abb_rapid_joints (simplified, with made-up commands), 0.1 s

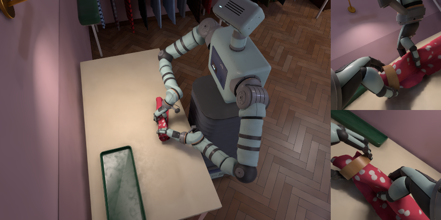R joints 52 24 -75 108 49 -101 133, 386 33 32, -8 24 -97, 99 -9 -10, 16, tips 13 23 105, 18 51 106, 3 51 105. L joints 22 58 -67 120 -43 -40 126, 390 119 47, 44 -47 -77, -77 25 -59, 57, tips 12 -5 104, 18 -75 106, 3 -74 105. Torso joints 286. Base. Camera 528 728 1133, -14 -57 -81, -97 23 0
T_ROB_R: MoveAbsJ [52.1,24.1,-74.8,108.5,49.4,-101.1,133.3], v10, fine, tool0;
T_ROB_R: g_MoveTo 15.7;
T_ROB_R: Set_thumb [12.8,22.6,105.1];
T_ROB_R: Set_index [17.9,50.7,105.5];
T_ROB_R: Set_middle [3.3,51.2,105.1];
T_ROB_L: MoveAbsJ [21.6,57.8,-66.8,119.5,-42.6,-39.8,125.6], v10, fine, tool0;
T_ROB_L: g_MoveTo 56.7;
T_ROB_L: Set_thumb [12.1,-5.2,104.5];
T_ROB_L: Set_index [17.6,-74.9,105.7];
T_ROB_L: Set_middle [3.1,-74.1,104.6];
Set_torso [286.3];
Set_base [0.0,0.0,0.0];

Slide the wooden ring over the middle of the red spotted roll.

T_ROB_R: MoveAbsJ [52.2,24.4,-74.2,108.4,50.7,-100.4,132.7], v30, fine, tool0;
T_ROB_R: g_MoveTo 0.8;
T_ROB_R: Set_thumb [14.6,42.4,99.1];
T_ROB_R: Set_index [17.1,39.3,101.4];
T_ROB_R: Set_middle [4.1,45.0,102.8];
T_ROB_L: MoveAbsJ [20.1,56.9,-65.6,118.6,-46.5,-38.6,128.3], v60, fine, tool0;
T_ROB_L: g_MoveTo 41.9;
T_ROB_L: Set_thumb [13.6,-32.2,100.6];
T_ROB_L: Set_index [16.7,-55.5,103.6];
T_ROB_L: Set_middle [2.9,-65.3,103.4];
Set_base [-0.1,-0.1,0.0];
